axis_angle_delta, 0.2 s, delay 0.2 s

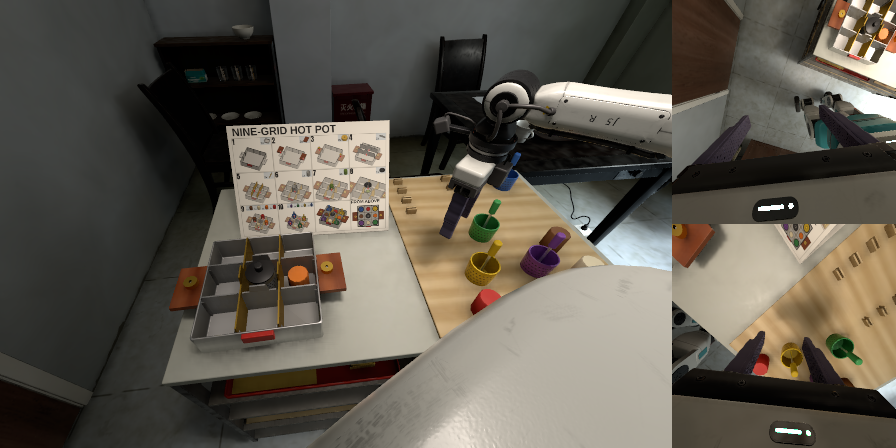R 335 -494 167, 2 -3 -100, 22 -97 3, 70. L 301 322 497, 0 0 -100, 0 -100 0, 128. Base. Head -34 45. Camera 137 -46 571, 59 -40 -70, -57 -82 0

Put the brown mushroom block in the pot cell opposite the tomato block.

right position: -3.8 -8.6 0.3; rotation: 0.21 0.12 -0.97 1.8
left position: 0.0 0.0 0.0
base: 0.0 0.0 0.0
head: 0.1 0.0
